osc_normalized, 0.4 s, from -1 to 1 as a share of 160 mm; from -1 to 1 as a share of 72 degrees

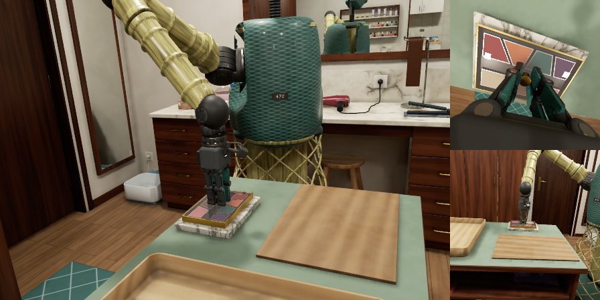R 655 -206 56, 0 0 -100, 93 -36 0, 17. Base. Camera 1571 -104 464, -95 -8 -29, -6 100 -7

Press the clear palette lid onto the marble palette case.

[0.004, 0.001, -0.040, 0.000, 0.000, 0.000, 0.85, 0.000, 0.000, 0.000]
